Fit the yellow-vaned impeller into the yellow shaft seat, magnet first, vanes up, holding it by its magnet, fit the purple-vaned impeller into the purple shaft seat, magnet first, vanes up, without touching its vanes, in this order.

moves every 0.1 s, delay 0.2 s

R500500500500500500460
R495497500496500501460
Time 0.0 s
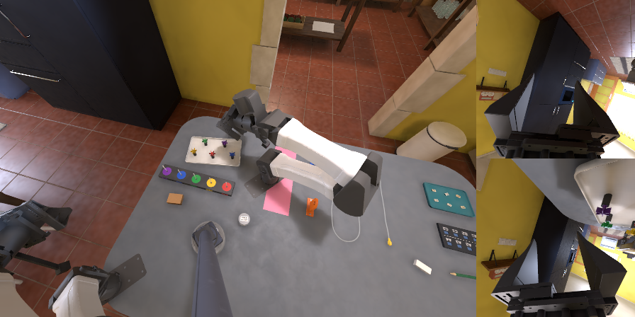C560 R490632368450552569445542428075 L362633279472550582409513461075

R488493500489501502460
R479488498480503503476
R471485496471505503500
R468488493466507502500
R468494489464508499500
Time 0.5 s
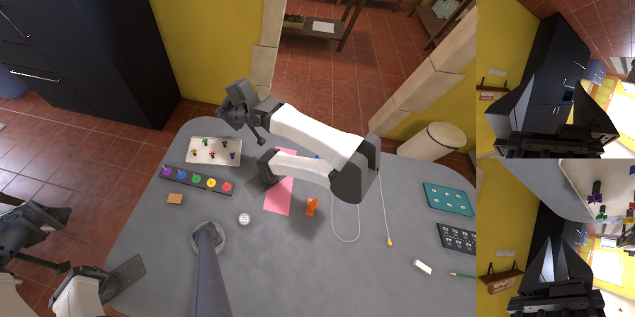C560 R483629368450566556442522422020 L362633279472550582409513461075

R471501485463509494500
R473503484464511492500
R475506484466513490500
R476510484466514488500
R476513485468515487500
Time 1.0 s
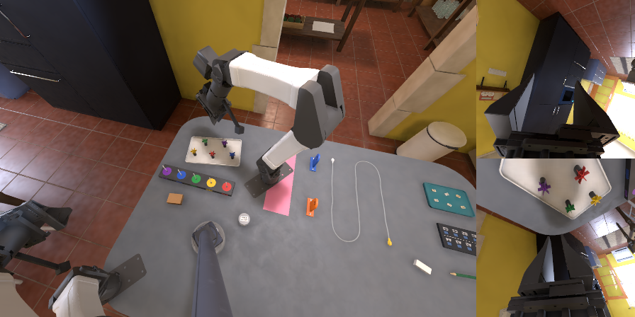C560 R468629362462591516428482433020 L362633279472550582409513461075

R476516485469516485500
R476519486470516484500
R476522487470517482500
R476524489472517480500
R476526490474518479500
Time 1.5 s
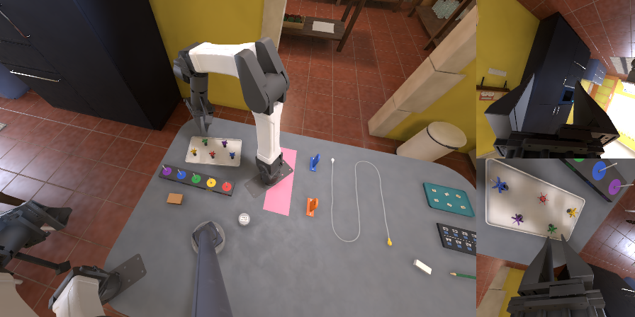C560 R457637356485595474409477467020 L362633279472550582409513461075

R479524492478515481500
R485520493483512485500
R489515495488508489500
R493510496492505493500
R496506497495503496500
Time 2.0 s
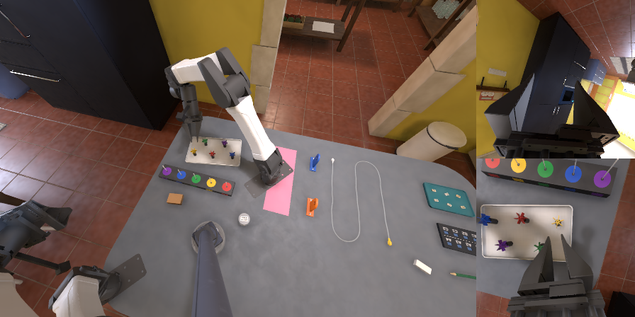C560 R448648353500584446400497494020 L362633279472550582409513461075

hold
hold
R499502498
R499506497498501499500
R500511496498502500500
R501517493
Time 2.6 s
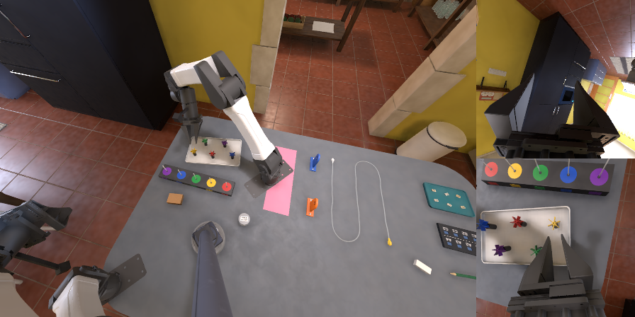C560 R448649352502582443400499496020 L362633279472550582409513461075

R501520489498500500500
R499513491
R498506492500500501500
R498504494
R499502494
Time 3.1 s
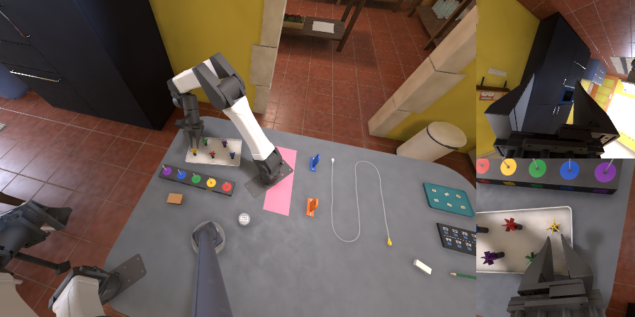C560 R448655350500582442400498497020 L362633279472550582409513461075

R498500496501501502500
R498500497
hold
R497497499500500501500
hold
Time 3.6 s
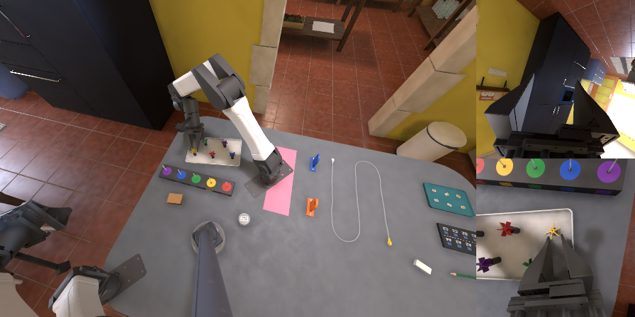C560 R448657348500582443400498497020 L362633279472550582409513461075

hold
R498497498
R498497497
R498497496
hold
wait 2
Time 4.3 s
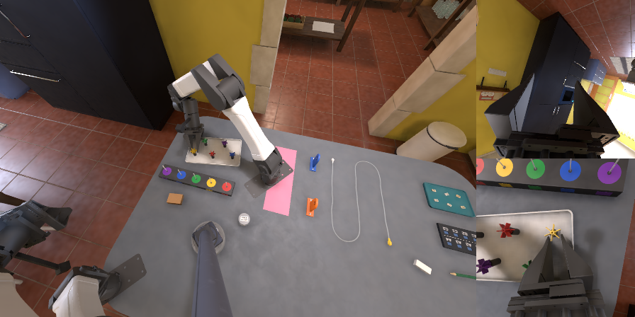C560 R448657347501582442400499497020 L362633279472550582409513461075

R499498499500500501496
R500500499
R500500499500500500496
hold
R499499500500500500497
hold
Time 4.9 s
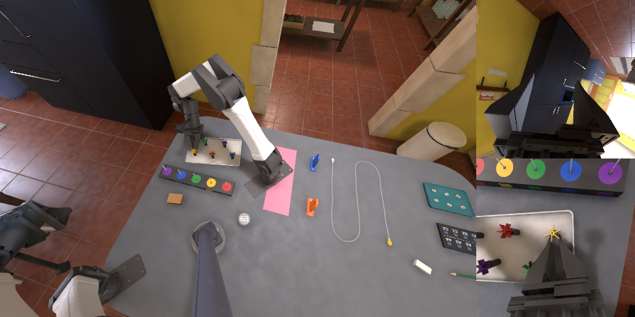C560 R448658347501582442400499497013 L362633279472550582409513461075

R499499500500500500497
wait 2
R501484494501497501500
R503471487502494501500
R509467473502489501497
R516472461501485501500
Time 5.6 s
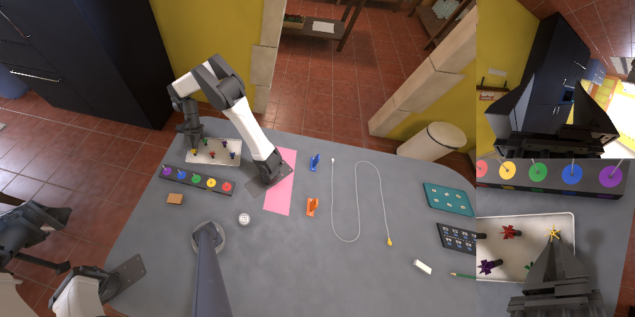C560 R449654345503582442400499494011 L362633279472550582409513461075

R523477453500483500500
R526479453500482500500
R529480455500481500500
R531482459500481500500
R529486468500485500500
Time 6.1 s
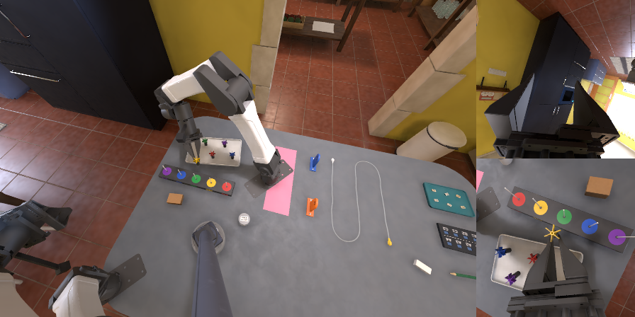C560 R458643324517582446406498467011 L362633279472550582409513461075

R523490478500489500500
R516493486500492500500
R511495491
R508496495501497500500
hold
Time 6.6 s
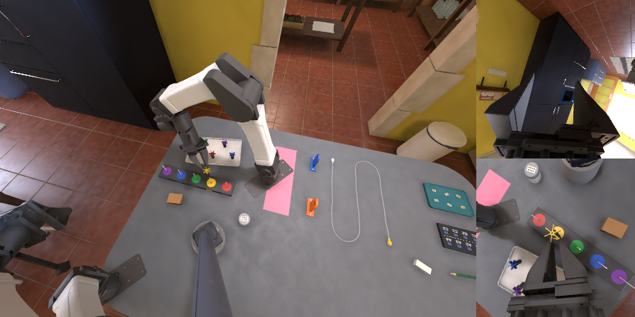C560 R467639314526582449412498452011 L362633279472550582409513461075

hold
hold
R501503498499500499500
R500508497
R500511497
R500510498499501498500
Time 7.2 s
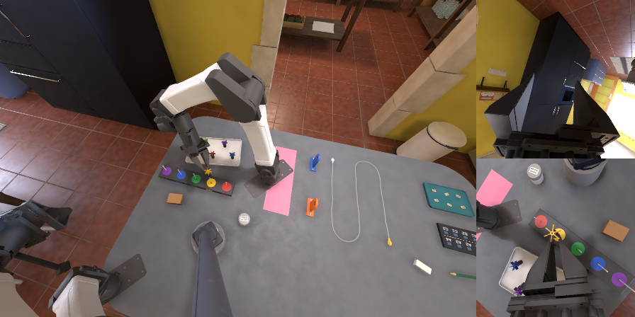C560 R467639314526582449413498452011 L362633279472550582409513461075

R500508498
R500506498
hold
R500503498499500499500
hold
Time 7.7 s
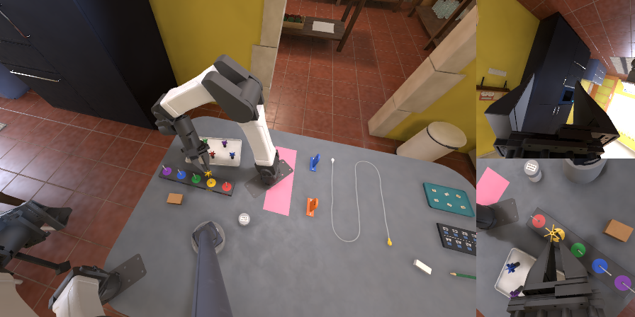C560 R467642313526582449412498452011 L362633279472550582409513461075

hold
R500501500499501501500
R500500501500501502500
R500501500
R499503501500501501500
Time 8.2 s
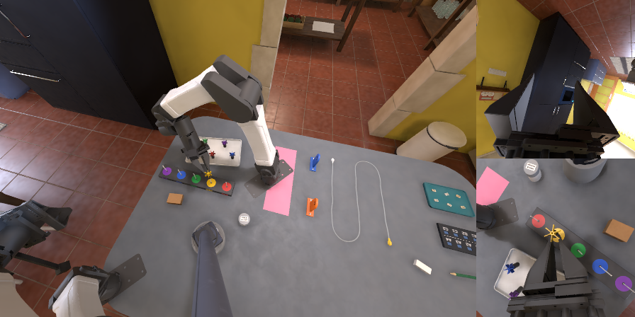C560 R467643314526582449412498452011 L362633279472550582409513461075

R499504502500500500500
R499505502
R498507503501500500500
R497508503501500501500
hold
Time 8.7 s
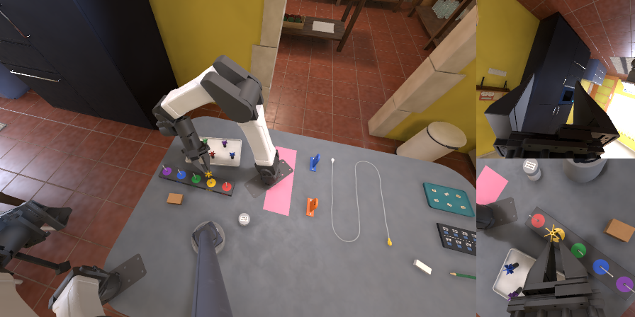C560 R467644314526582449412498452011 L362633279472550582409513461075

hold
hold
R498511502
R499517502
R499519501501499500500
R499518501
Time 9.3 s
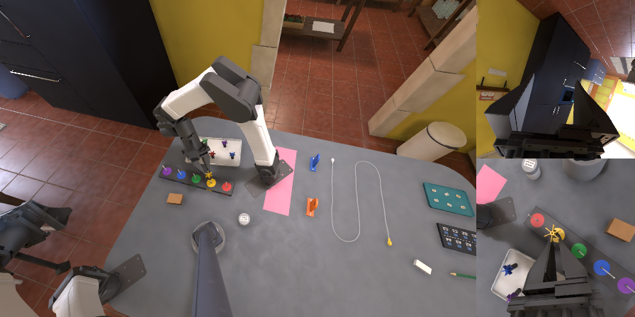C560 R467646314526582449412498452011 L362633279472550582409513461075

R499517501
R500517501
R500515501
R501512500
R501510501
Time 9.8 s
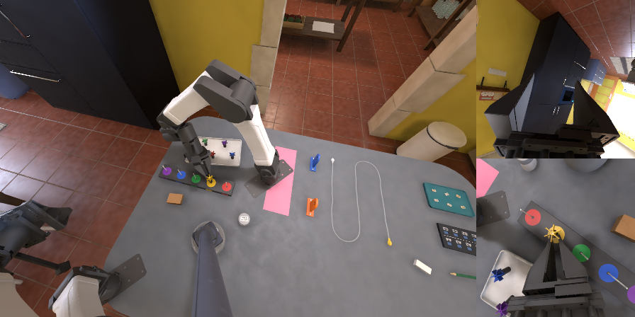C560 R467653313526582449412498452011 L362633279472550582409513461075

R501508501
hold
hold
hold
R500502500500500500505
R500499500500500500518
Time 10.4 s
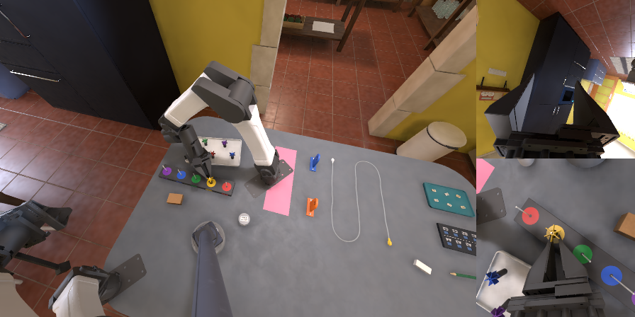C560 R467654313526582449412498452011 L362633279472550582409513461075

R500499500
hold
R499499503
R498498506
R495493510
R494487512
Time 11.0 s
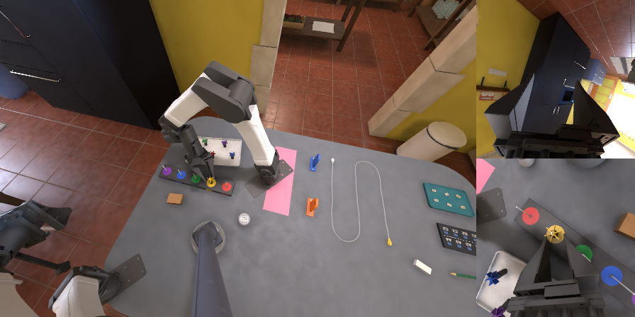C560 R467654314526582449412497452029 L362633279472550582409513461075

R495482511501500500500
R497479509501500501500
R498477514502501503500
R497475523504503506500
R499478536506505508500
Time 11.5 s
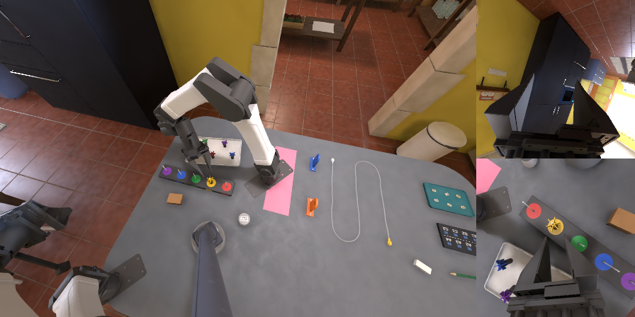C560 R465647318525582449412497452029 L362633279472550582409513461075

R502484546507506509500
R507493552507507506500
R509499551505508502500
R513503550504507500500
R517508548502507498500
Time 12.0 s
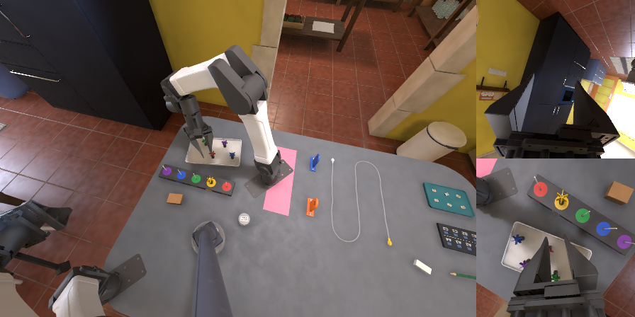C560 R466641338512589456408492461029 L362633279472550582409513461075

R521513546500507496500
R522517542498507494500
R519519530498505495500
R514519517498503497500
R509515509
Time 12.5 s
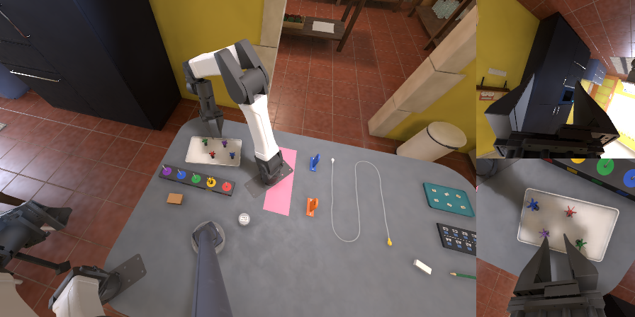C560 R474646360510589456404497472029 L362633279472550582409513461075

R505513503
hold
hold
hold
R502505498500499499500
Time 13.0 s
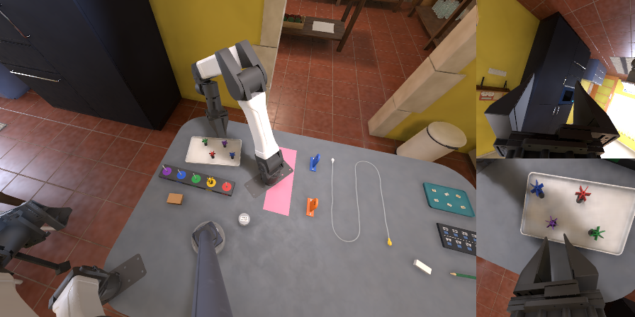C560 R476651363510589455403498474029 L362633279472550582409513461075

R501507496501499500500
R503512494
R503514492
R502511491
R500507492
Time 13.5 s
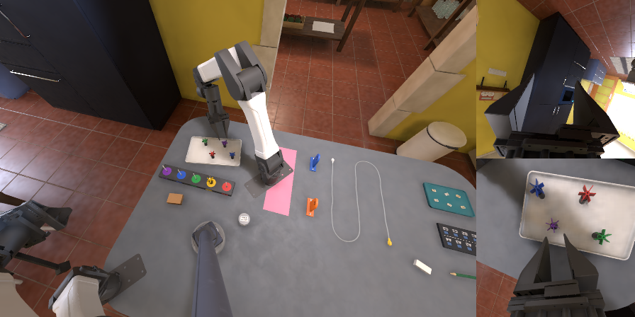C560 R477654361511589455404498474029 L362633279472550582409513461075

R499504494
R499502496501501502500
R499501497
hold
hold
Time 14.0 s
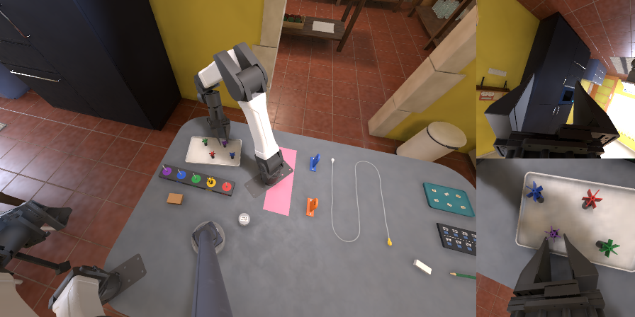C560 R478658358510589455404498473029 L362633279472550582409513461075

hold
R499499500501500500496
R499500501500500500500
R500500501500500500496
hold
R499499501500500500496
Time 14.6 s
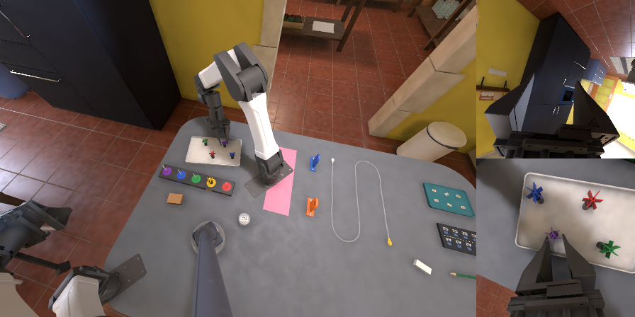C560 R478658358511589455404498474021 L362633279472550582409513461075

hold
R499500500500500500496
R499500500
R500500501500500500497
hold
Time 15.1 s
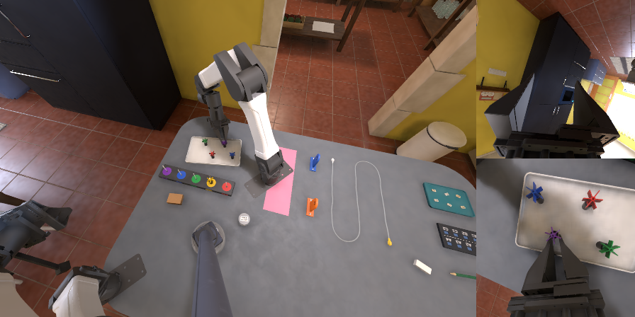C560 R478658358510589455404498473013 L362633279472550582409513461075

R499500500500500500497
R499498500
R498492501501500501500
R495484501
R486476499503503503500
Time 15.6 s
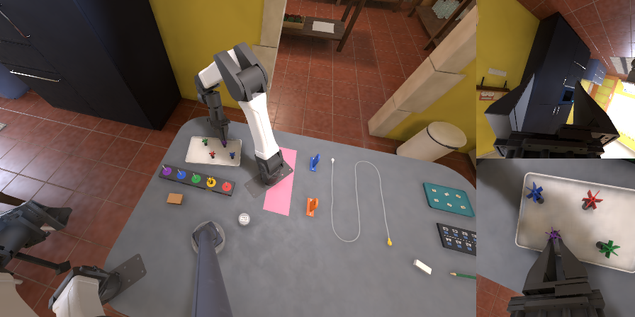C560 R478657358511589455404498473011 L362633279472550582409513461075

R474472496506505504500
R463471491507507506500
R455473487506508506500
R452476483503510505500
R451480480501510504500
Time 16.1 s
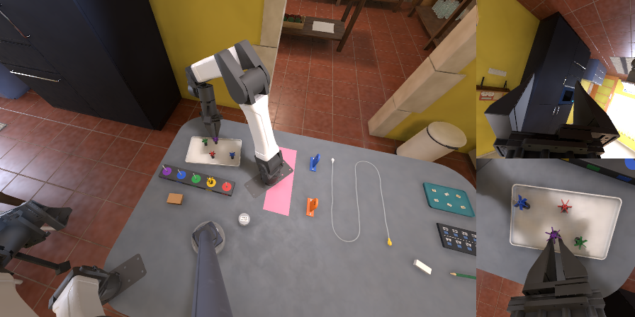C560 R468648356503592461402495480011 L362633279472550582409513461075

R451482476499510503500
R451484473497509502500
R453488470495509500500
R456492468494509498500
R459495463492508497500
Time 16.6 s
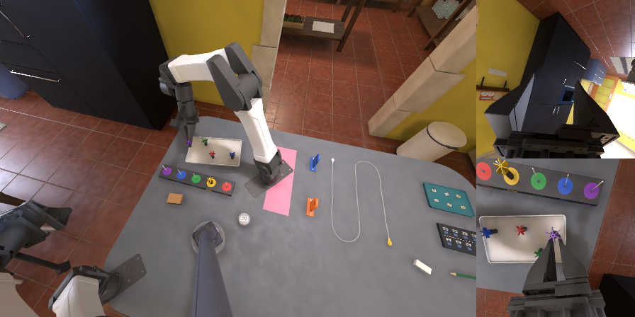C560 R442639344491592461401490498011 L362633279472550582409513461075

R461497462492508496500
R470499467493506495500
R477501475495505496500
R486501483496503497500
R491501489
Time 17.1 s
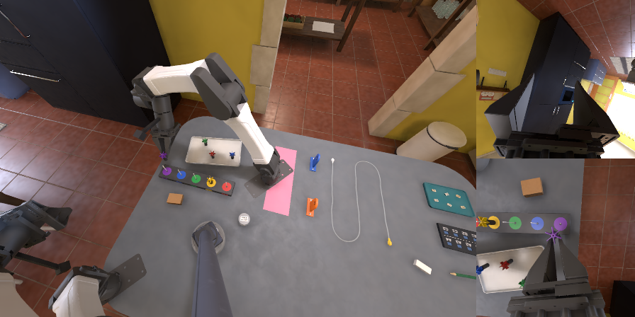C560 R426638328491588453401496510011 L362633279472550582409513461075

R494501493
hold
hold
hold
R499505500498501499500
R500509502
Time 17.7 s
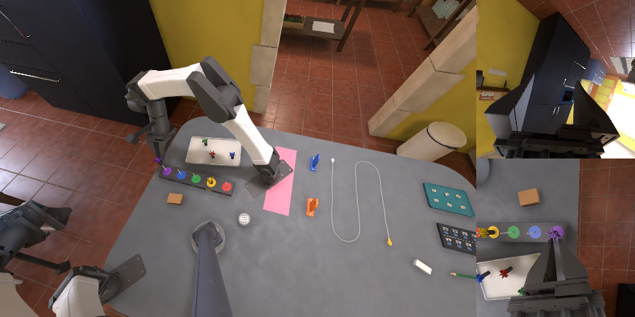C560 R424638326492587452401497512011 L362633279472550582409513461075

R500510501
R501509501
R501508501498501499500
R501507501
hold
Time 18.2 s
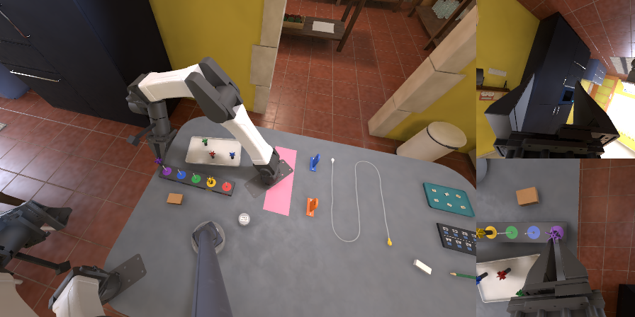C560 R424640327492587452401497512011 L362633279472550582409513461075

hold
hold
R500501498499500500500
R500498497500499501500
R500498497
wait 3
R500499498
R500500498500500500500
hold
R500499497
hold
hold
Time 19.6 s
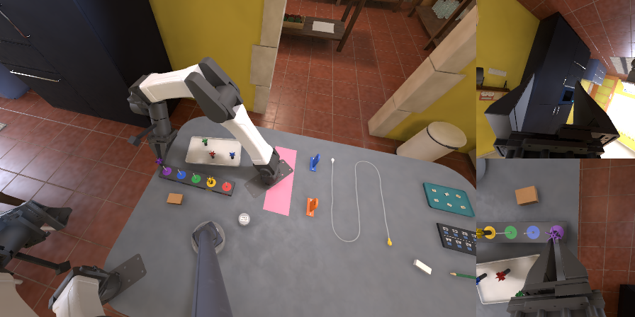C560 R424641326492587451401498512011 L362633279472550582409513461075

hold
R501500499
R502501500
R501503500
R501504499500499500500
R501505500501499500500
R501507502501499499500
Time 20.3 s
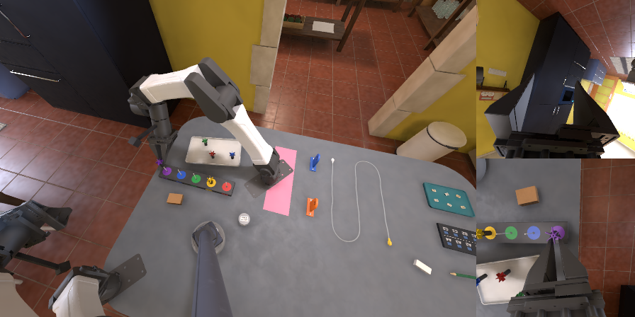C560 R424642326492587451401498512011 L362633279472550582409513461075

R502510502501500498500
R502512501
R503512501501499497500
hold
hold
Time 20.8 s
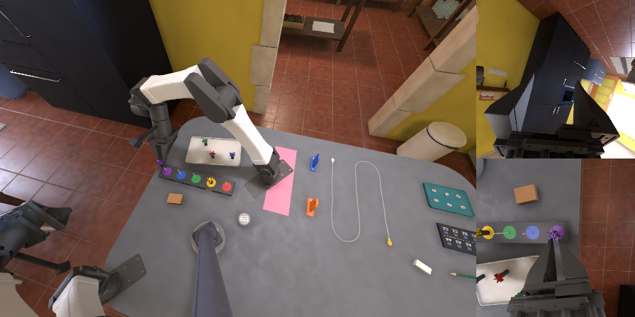C560 R424643326492587452401498512011 L362633279472550582409513461075

R502506502
hold
R502507502
R502510502501500498500
R503515502
R503520501
R503522500
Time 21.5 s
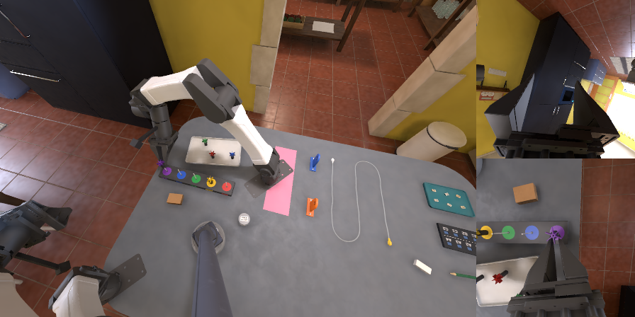C560 R424644326493587452401498512011 L362633279472550582409513461075

R503522501
R503521502
R503519502500501498500
R503515500
R502512500
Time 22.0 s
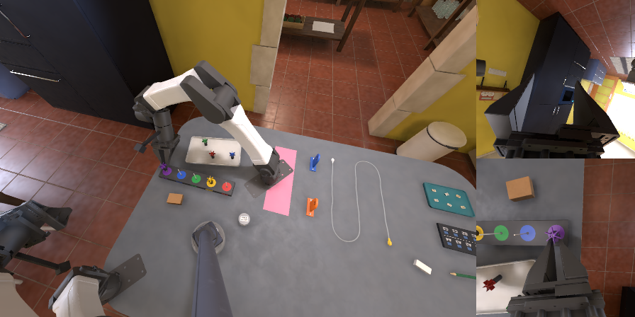C560 R424651326493587452401499512011 L362633279472550582409513461075

R502509501
R503508501
hold
hold
R501504500500500499505
R500500500500500500518
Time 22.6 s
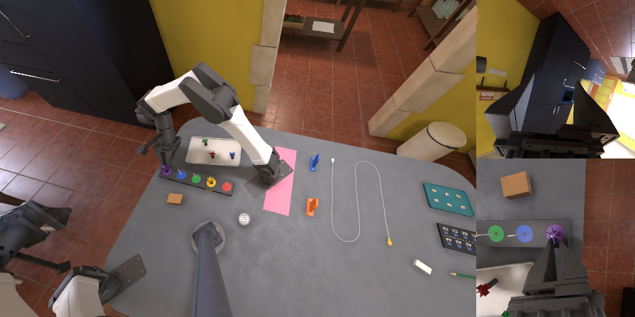C560 R424653326492587452401498512011 L362633279472550582409513461075

R499500501
R499500502
R499501504
R499500506
R500495511500500499500
R501489515
R501481513501500500500
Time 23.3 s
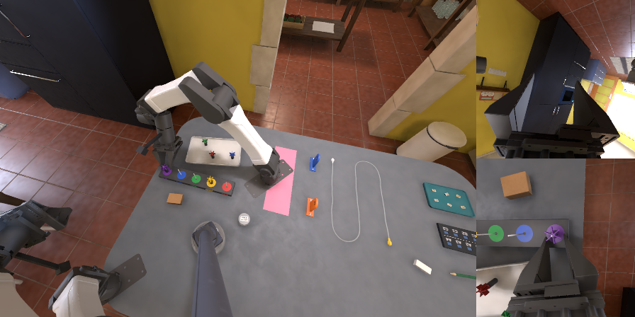C560 R424652327492587452401498512029 L362633279472550582409513461075

R501476509502500502500
R500472505
R499468504
R499465503
R500465502501500502531
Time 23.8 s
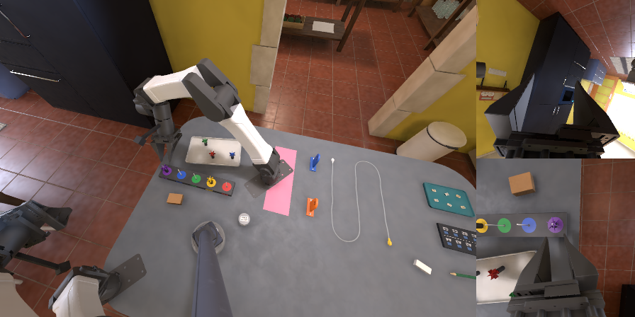C560 R425644331493587452401499512029 L362633279472550582409513461075

R501470502501500502500
R501477502
R501485502
R500490502
hold
